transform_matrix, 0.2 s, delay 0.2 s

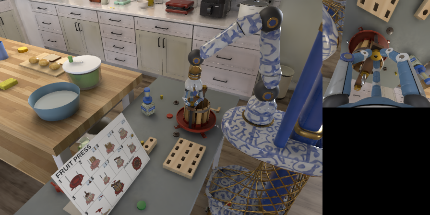R 385 129 1000, 0 0 -100, 100 -9 0, 21, tips 0 -20 146, 17 8 147, -14 9 147. Base. Camera 73 1051 1703, 38 -70 -61, -89 -47 -1
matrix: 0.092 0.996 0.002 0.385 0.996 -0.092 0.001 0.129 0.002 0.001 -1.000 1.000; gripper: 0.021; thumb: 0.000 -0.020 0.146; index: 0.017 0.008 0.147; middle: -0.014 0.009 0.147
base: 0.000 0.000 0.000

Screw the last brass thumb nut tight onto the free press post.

matrix: 0.854 0.520 0.004 0.383 0.520 -0.854 0.000 0.127 0.003 0.002 -1.000 1.000; gripper: 0.006; thumb: 0.000 -0.004 0.139; index: -0.003 -0.002 0.137; middle: 0.001 -0.002 0.138
